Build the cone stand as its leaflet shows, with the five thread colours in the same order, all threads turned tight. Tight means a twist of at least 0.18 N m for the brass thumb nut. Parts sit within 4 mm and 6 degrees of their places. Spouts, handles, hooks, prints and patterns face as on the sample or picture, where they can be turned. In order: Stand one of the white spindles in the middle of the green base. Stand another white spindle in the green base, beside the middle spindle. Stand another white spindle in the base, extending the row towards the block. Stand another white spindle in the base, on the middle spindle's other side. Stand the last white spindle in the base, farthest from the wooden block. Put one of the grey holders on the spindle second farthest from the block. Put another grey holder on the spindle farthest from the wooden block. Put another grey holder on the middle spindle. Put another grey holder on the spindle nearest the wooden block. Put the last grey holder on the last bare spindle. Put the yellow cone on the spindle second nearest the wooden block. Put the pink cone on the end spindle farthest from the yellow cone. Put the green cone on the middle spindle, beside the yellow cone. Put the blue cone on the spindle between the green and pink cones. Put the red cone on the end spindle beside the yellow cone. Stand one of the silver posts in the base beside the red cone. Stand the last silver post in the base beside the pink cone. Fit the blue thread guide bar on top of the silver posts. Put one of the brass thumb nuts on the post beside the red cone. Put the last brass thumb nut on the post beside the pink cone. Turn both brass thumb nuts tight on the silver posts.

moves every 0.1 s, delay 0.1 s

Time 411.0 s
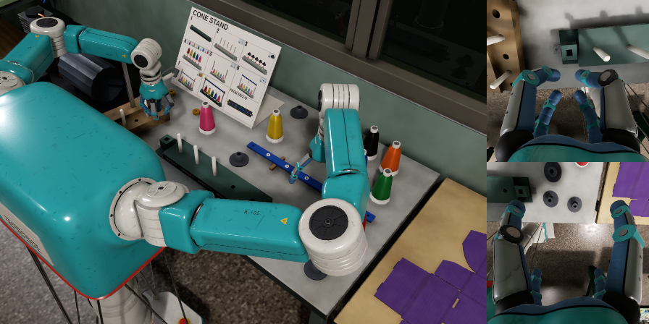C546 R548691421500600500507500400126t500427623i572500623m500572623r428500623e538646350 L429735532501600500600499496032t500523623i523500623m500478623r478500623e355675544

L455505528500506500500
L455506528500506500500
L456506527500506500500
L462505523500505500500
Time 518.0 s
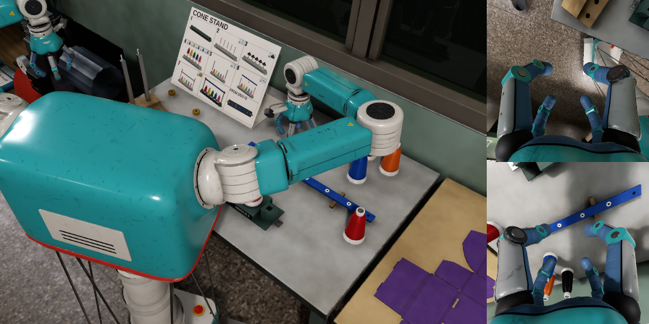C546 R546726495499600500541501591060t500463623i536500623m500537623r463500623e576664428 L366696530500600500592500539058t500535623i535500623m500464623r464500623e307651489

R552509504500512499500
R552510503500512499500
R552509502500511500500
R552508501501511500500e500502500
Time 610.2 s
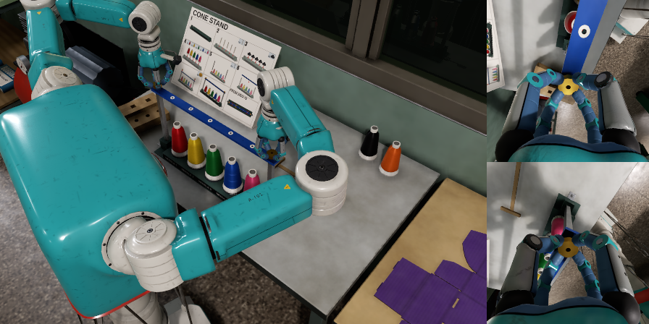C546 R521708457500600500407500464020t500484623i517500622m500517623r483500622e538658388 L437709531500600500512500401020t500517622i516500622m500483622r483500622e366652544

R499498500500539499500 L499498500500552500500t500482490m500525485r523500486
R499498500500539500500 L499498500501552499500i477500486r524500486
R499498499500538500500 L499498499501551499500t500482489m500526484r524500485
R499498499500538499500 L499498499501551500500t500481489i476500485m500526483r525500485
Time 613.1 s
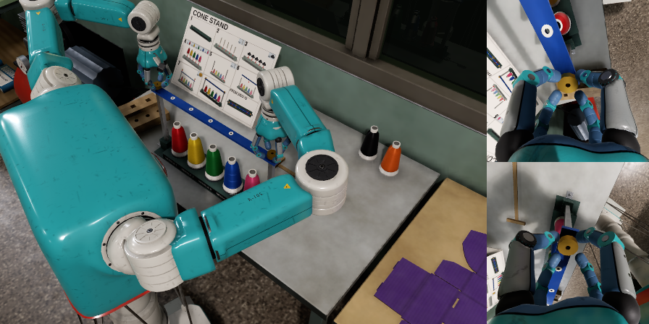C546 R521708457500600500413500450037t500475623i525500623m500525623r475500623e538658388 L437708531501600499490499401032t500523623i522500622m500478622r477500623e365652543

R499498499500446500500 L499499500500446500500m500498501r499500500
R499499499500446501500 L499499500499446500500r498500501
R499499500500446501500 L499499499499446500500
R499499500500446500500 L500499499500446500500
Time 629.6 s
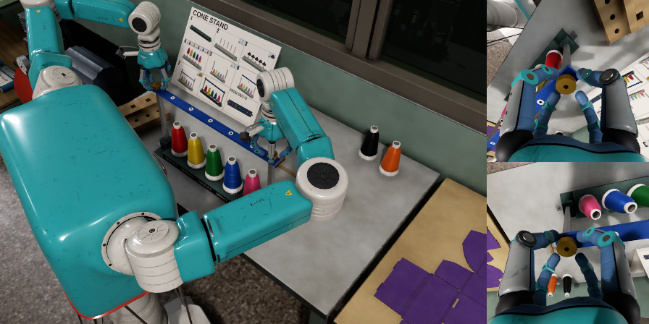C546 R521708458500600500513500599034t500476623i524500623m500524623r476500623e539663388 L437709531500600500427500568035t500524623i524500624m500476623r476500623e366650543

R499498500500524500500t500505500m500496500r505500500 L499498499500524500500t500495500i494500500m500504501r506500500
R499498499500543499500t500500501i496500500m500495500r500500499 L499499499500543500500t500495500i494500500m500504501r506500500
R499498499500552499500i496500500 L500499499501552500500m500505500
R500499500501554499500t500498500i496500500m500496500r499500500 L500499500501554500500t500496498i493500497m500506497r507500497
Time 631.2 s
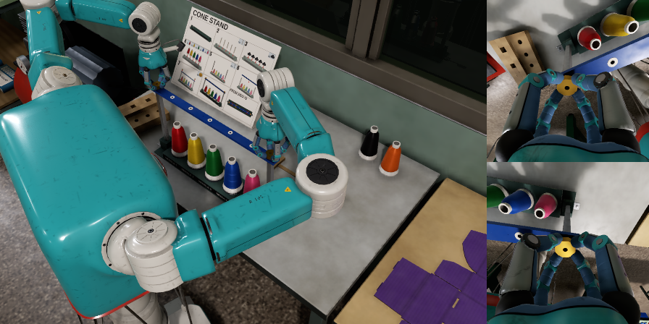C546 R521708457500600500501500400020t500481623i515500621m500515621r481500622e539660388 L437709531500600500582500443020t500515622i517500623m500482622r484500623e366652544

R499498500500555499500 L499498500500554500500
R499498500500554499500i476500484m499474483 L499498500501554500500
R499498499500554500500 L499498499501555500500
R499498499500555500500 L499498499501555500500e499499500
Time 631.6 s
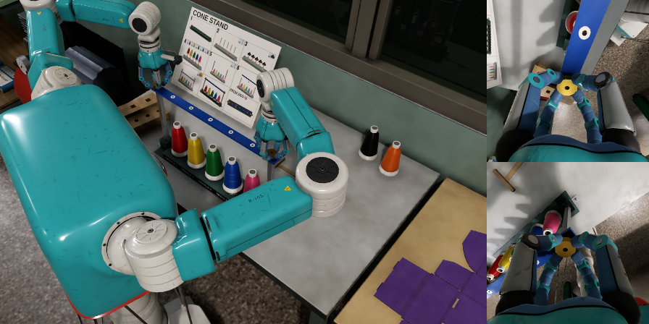C546 R521708458500600501428500431020t500481623i515500621m500515621r481500622e539659387 L437709531500600500514500401020t500515622i517500623m500482622r484500623e366653544

R499498499499554500500m499474483r532500478 L499498499500554500500
R499498499499554499500t500524486m499474483 L499498500500554500500
R499498500500554499500m498474483 L499498500501554500500
R499498500500554500500i476499484m498474483 L499498499501554500500
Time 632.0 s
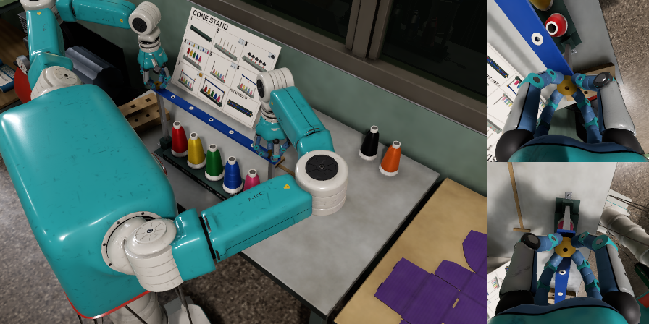C546 R521708458500600500400500505020t500481623i515500621m500515621r481500622e538657388 L437709531500600499438500422020t500515622i517500623m500482622r484500623e366653544

R500498499500555500500i476499484m498474483r532499478 L500498499501555500500
R500498499500551500500i476499484m498475483r532499478 L500498500501551500500e499498500
R499498499500532500500i476499484m498475483r532499478 L499498500500531500500
Rt500524485i476499484m498475483r532499478 L499498499500511500500
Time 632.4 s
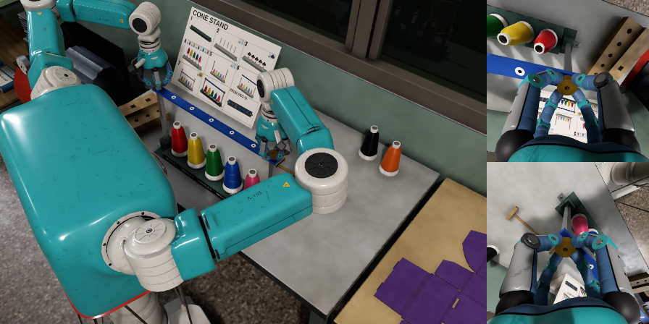C546 R521708458500600500426500567020t500481623i515500621m500515621r481500622e538656387 L437710531500600499402500478020t500515622i517500623m500482622r484500623e366653544

Ri476499484m498475483r532499478
Ri476499485m498475483r532499478
Rt500518490i481499489m498480488r526499485 Lt500488494i479500488m500519490r520500489
R500498499500499500500t500506497i493500497m499493497r510500496 L499498500500499499500t500496498i492500497m500507497r507500497
R500498499500494500500t500499500i501500500m500501500r499500500 L499498500500494499500t500501500i501500500m500499500r499500500
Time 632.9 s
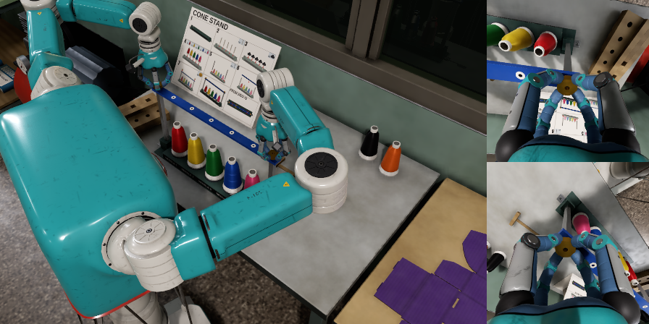C546 R521708458500600500426500567021t500480623i515500622m500515622r480500622e538656387 L437709531500600499402500479021t500516622i517500623m500481623r483500623e366652544

R499498499500476500500t500498500i502500500m500502500r498500500 L499498499500476500500t500502500i502500500m500498500r498500500
R499499500500457500500t500497500i502500500m500502500r497500500 L499498499500457500500t500503500i503500500m500497500r497500500
R499499500500448501500t500497500i503500500m500503500r497500500 L499499500500448500500t500504500i503500500m500497500r496500500
R499498500500446501500m500503500r498500500 L499499500499446500500t500506501i506500500m500495500r494500500
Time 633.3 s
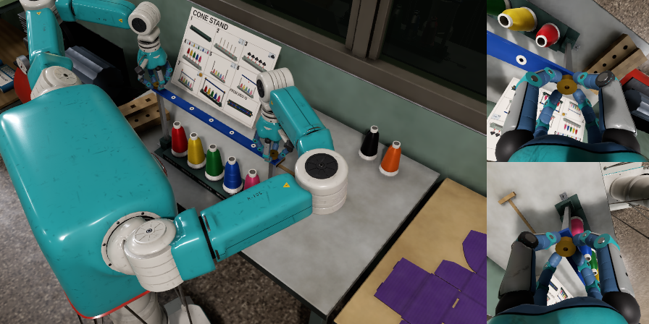C546 R521708458500600500402500519028t500477623i518500622m500518622r477500623e538657387 L437709531500600500427500431028t500519622i521500624m500478623r480500623e366652544

R499498500500445500500i503500500m500504500 L500499499499446500500i506500499
R499499499500445500500i503500500m500504500 L500499499499445500500i503500499m500498500r497500500
R499499499500446500500i503500500 L499499500500446500500t500502500i501500500
R499499500500446500500 L499499500500446500500
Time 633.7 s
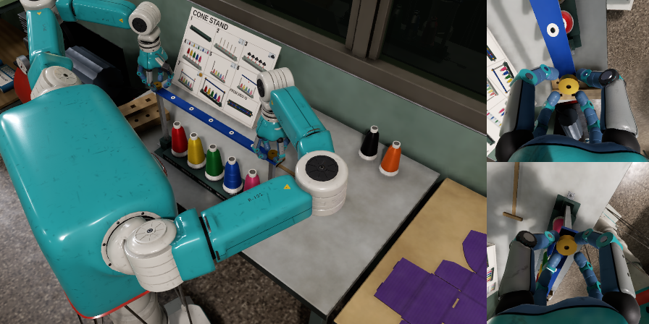C546 R521708457500600500419500441033t500476623i522500622m500522622r476500623e538658388 L437709531500600500501500400036t500524623i525500623m500475623r475500623e366653544

R499499500500446500500i502500501m500502501r499500500 L499498499499446500500e500496499
R499499499500446501500t500499500i502500501m500502501 L499498499499446500500
R499498499500446501500 L499499500500446500500
R500498499500446500500 L499499499500446500500
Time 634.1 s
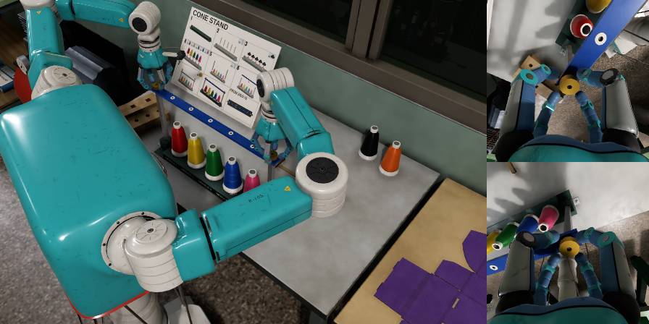C546 R521708457500600500487500401036t500475623i524500623m500524623r476500623e539660388 L437709531500600499573500432037t500525623i525500623m500475623r475500623e366652544

R500499500500446500500i501500500 L499499499500446500500
R499499500500446501500 L500499500500446500500
R499498500500446501500 L500499500499446499500
R500498499500445500500 L499498499499445499500
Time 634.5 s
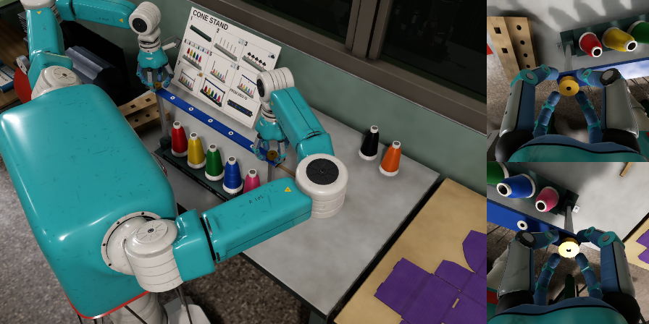C546 R521708458500600500564500423036t500475623i525500623m500524623r475500623e538660388 L437709531500600499600500507037t500525623i525500623m500475623r475500623e366652543

R499499499500446500500 L499498499500445500500
R499499499500446501500 L499499499500446500500
R500499500500446501500 L500499500499446500500e501496499
R500499500500446500500 L499499500499446500500
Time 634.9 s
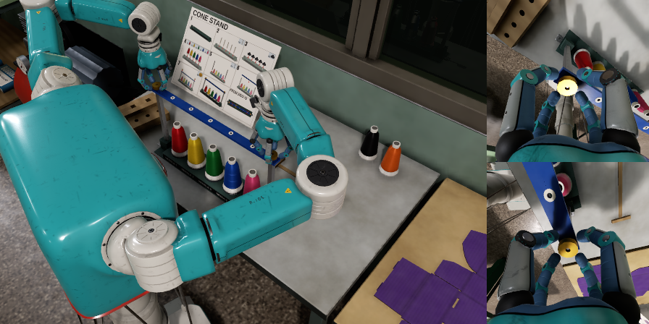C546 R521708458500600500600500494036t500475623i525500623m500524623r475500623e539661388 L437710531500600499563500578037t500525623i525500623m500475623r475500623e366651543

R499498499500446500500 L499498500500446500500
R499498499500446501500 L499499499500446500500
R499499500500446501500 L499499499499446500500
R499499500500446501500 L500499499499446500500
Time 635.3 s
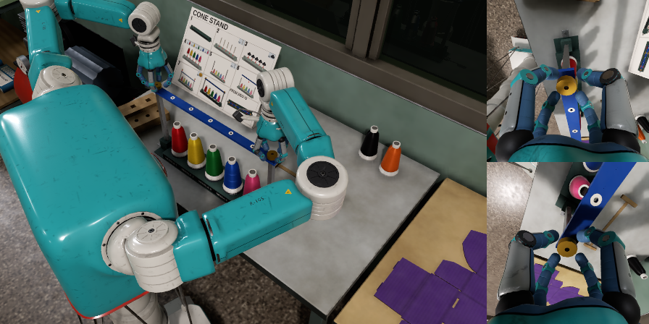C546 R521708458500600500573500568036t500475623i525500623m500524623r475500623e539662388 L437709531500600500487501599037t500525623i525500623m500475623r475500623e366650543

R499498500500446500500 L500498500499446500500
R499498499500449500500 L499498500500450500500
R499499499500468500500 L499499500500468500500
L499499499
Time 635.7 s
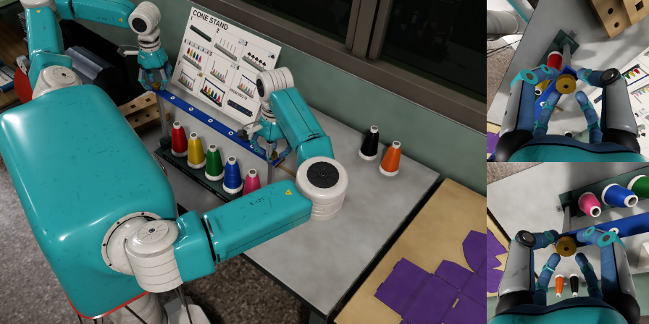C546 R521708457500600500514500599036t500475623i525500623m500524623r475500623e539663388 L437709531500600500428500569037t500525623i525500623m500475623r475500623e366650543

hold
R500499500500500500500
hold
hold
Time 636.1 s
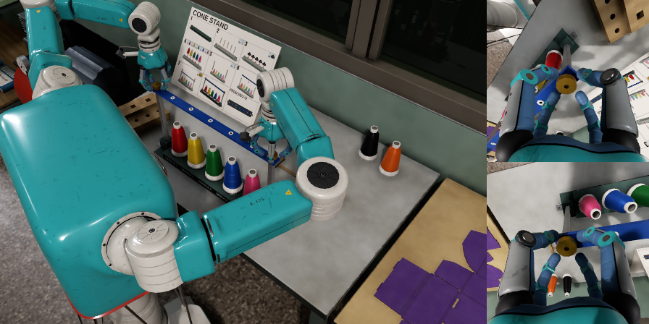C546 R521708458500600500513500599036t500475623i525500623m500524623r475500623e539663388 L437709531500600500427501568037t500525623i525500623m500475623r475500623e366650543

R499498499500501500500t500504500i496500500m500496500r503500500 L499498500500501500500t500496500i495500500m500504500r504500500
R498498499500506500500t500505500m500495500r504500500 L499498500500506500500t500495500m500505500r505500500
R499498499500524500500t500505500i495500500m500495500 L500498499500524500500t500495500i494500500r505500500
R499498499500543500500t500505500i495500500m500495500r504500500 L500498499500543500500t500495500i494500500m500505500r505500500
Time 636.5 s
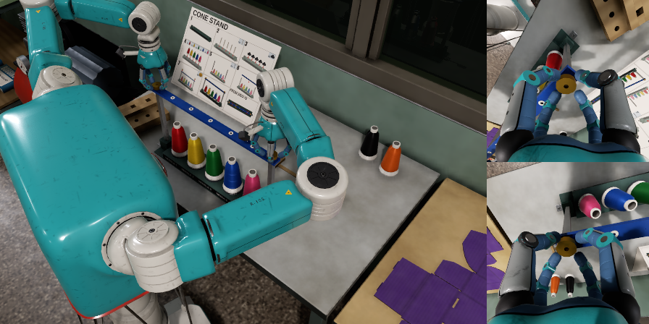C546 R521708457500600500528500596028t500479623i521500623m500520623r478500623e539662388 L437709531500600499439501579029t500521623i521500623m500479623r479500623e366651543

R500498499500553499500t500505500i495500500m500495500r504500500 L499499500501552500500t500495500i495500500m500505500r505500500
R499499500500554499500t500501500i496500500r504500500 L499499500501554500500t500498500i498500500m500503500r502500500
R499499500500554499500t500505498i495500498m500493497r505500498 L499499499501555500500t500493496i487500493m500512494r513500494e500499500
R499499500500555500500t500513493i483500491m500481490r517500491 L500499499500555500500t500485491i476500485m500523486r523500486
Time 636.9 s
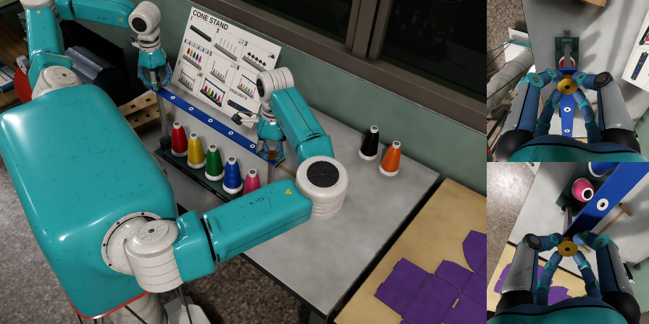C546 R521708457500600500589500546024t500481624i518500623m500519624r480500623e539662388 L437709531500600500514500599023t500517623i518500624m500481623r482500623e366651543

R499499499501555500500t500520488i474500483m500472482r526500484 L500499500500554500500t500483490i474500483m500525484r525500484
R499499499501554499500r526500484 L499498500501554499500i474500483m500525484r526500483
R499498499500554499500t500520488i474500483m500471481r527500483 L499498499501554499500t500482489i471500481m500528482r528500481
R499498499500554500500t500521487i472500481m500470479r528500481 L499498499501554500500t500481488i471500480m500529481r529500480
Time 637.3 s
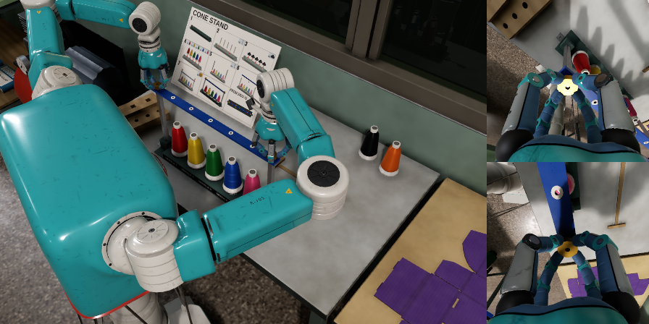C546 R521708457500600500594500467020t500483622i516500622m500517623r482500622e539661388 L437709531501600499582500558020t500516622i516500622m500483622r483500622e366651543

R499498500500554500500m500469478r529500481 L499498500501554500500
R499498499500554499500 L499498500501554500500i470500480e500497499
R499498499500555499500 L499497500500554500500t500481488
R499498499500555500500 L499497499500555500500
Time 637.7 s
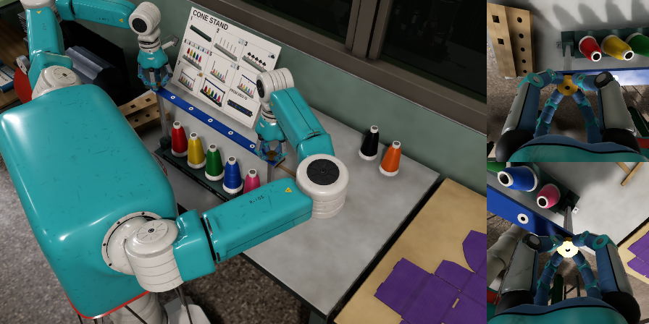C546 R521709457500600500540500409020t500483622i516500622m500517622r483500622e539660388 L437709531500600499598500480020t500516622i516500622m500483622r483500622e366651543

R499498500500554500500 L499498499501555500500
R499498500500554499500 L499498499501554500500
R499498499500554499500 L499498499501554500500
R499498499500554499500 L499498500500554500500
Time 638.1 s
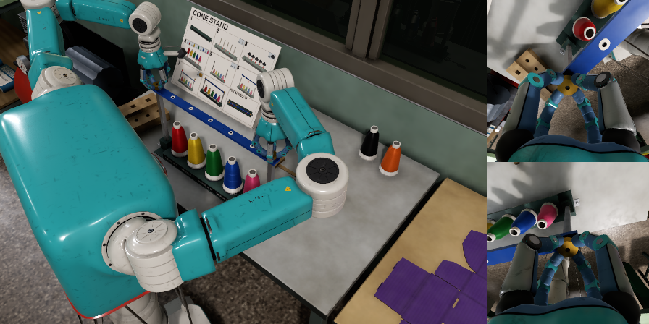C546 R521709457500600500461500408020t500483622i516500622m500517622r483500622e539659387 L437709531500600500552500415020t500516622i516500622m500483622r483500622e366652544

R499498499500555500500 L499498500500555500500
R499498500500555500500 L499498499501554500500
R499498500500554500500 L499498499501554500500
R499498499500554499500 L499498499500554500500e499499500
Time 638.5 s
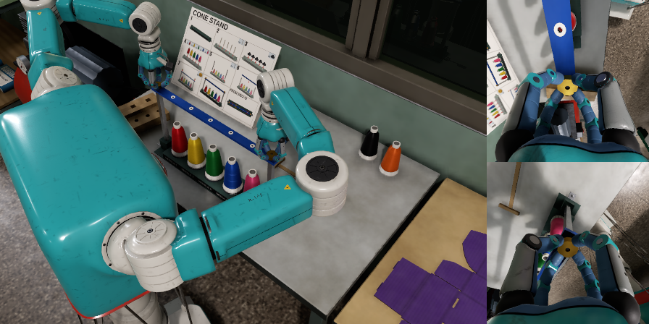C546 R521709458500600500406500465020t500483622i516500622m500517622r483500622e538658387 L437710531500600500474500404020t500516622i516500622m500483622r483500622e366653544

R499498499500555499500e500500500 L499498500500555500500
R499498499500554500500 L499498500501555499500
R499498500500554500500 L499498499501554500500
R500498500500551499500 L499498499501550500500
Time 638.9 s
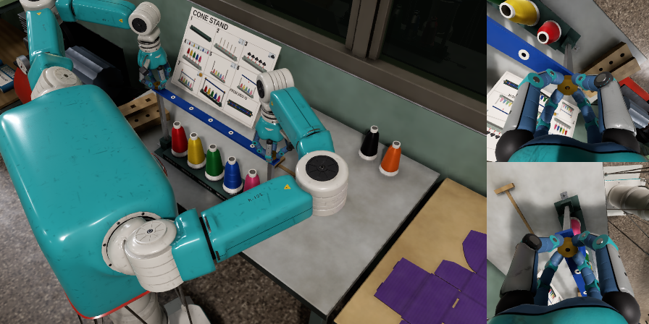C546 R521709457500600500411500545020t500483622i516500622m500517622r483500622e538657387 L437710531500600499412500453020t500516622i516500622m500483622r483500622e366653544

R499498499500532500500 L500498500500532500500
R499498499
R499498499500502500500
hold
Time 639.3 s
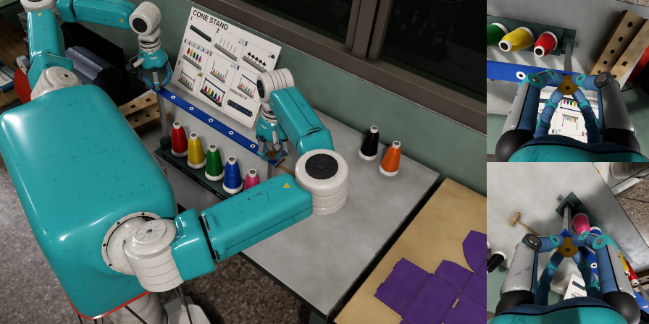C546 R521709457500600500427500568020t500483622i516500622m500517622r483500622e538657387 L437710531500600499402500480020t500516622i516500622m500483622r483500622e366653544

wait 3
L499497499
hold
hold
R499498500500499500500t500517491i478500487m500475485r522500487 Lt500486492i477500486m500523486r523500486
R499498500500494500500t500506497i492500496m500491496r508500496 L499497500500495500500t500495497i491500496m500509496r509500496
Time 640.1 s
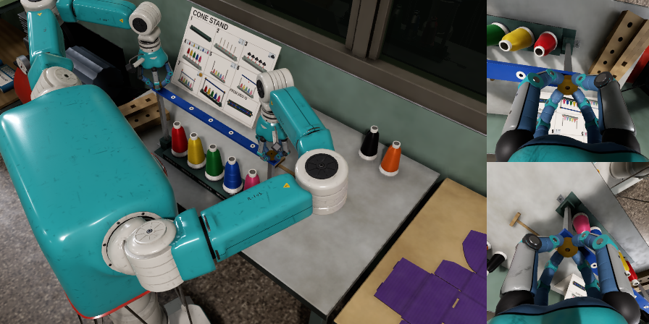C546 R521709457500600500426500568020t500483622i516500622m500517623r482500622e538657387 L437709531500600499402500479020t500516622i516500622m500483622r483500622e366653544

R499498499500476500500t500499500i501500500m500501500r499500500 L499497500500476500500t500501500i501500500m500499500r499500500
R499498499500456500500t500498500i502500500m500502500r498500500 L499498499500456500500t500502500i502500500m500498500r498500500
R500498499500447501500t500497500i503500500m500503500r497500500 L499498499500447500500t500503500i503500500m500497500r497500500e499495499
R500499499500446501500t500496500i504500500m500503500r497500500 L499498499500446500500t500503500i503500500m500497500r497500500
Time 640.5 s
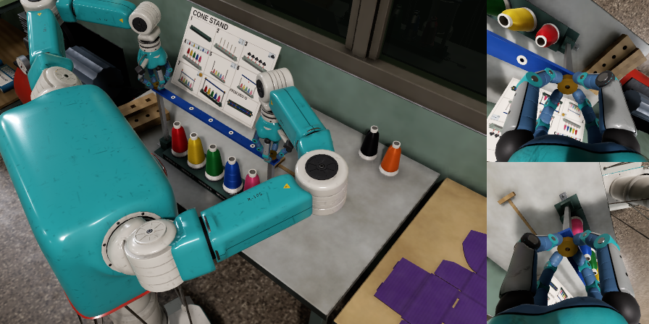C546 R521708457500600500402500519026t500481623i519500622m500520623r480500622e538658387 L437709531500600499428500431026t500519622i520500623m500480623r480500623e366652544

R499499499500446500500t500495500i505500500m500505500r495500500 L499499499500446500500t500505500i506500500m500495500r495500500
R499499500500446500500r496500501 L499499500500446500500t500505501
R499499500500446500500i503500501r498500501 L499499500499446500500
R499499500500446500500i502500501 L499499499499446499500i501500500
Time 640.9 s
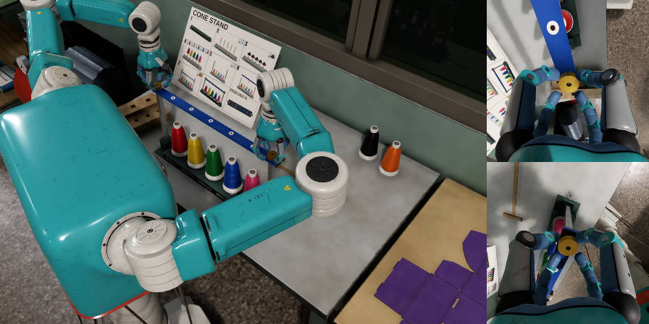C546 R521708457500600500419500441035t500476623i523500622m500524623r475500623e539659388 L437709531500600499501499400036t500524623i525500623m500475623r476500623e366652544

R499499499500446500500m500501500 L499499499500446500500
R499499499500446501500 L499498500500446500500
R500499499500445501500 L500499500500446500500
R500498500500445500500 L500499499499446500500
